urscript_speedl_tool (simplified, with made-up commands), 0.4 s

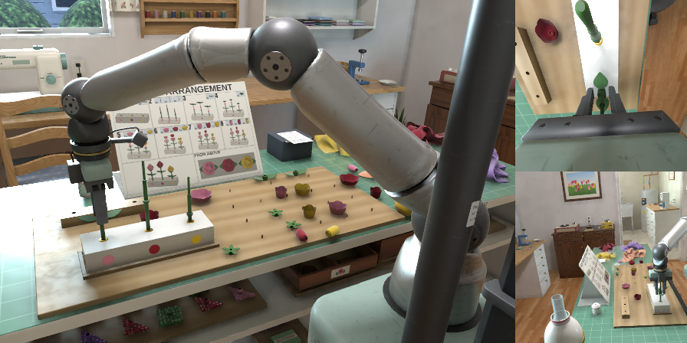R -293 406 729, 0 100 0, 47 0 -88, 27. Camera 526, 1 39 92, 100 -3 0

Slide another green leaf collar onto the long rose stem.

speedl(in_tool([0.000, 0.000, -0.080, 0.00, 0.00, 0.00]), a=5)
rq_move(192)
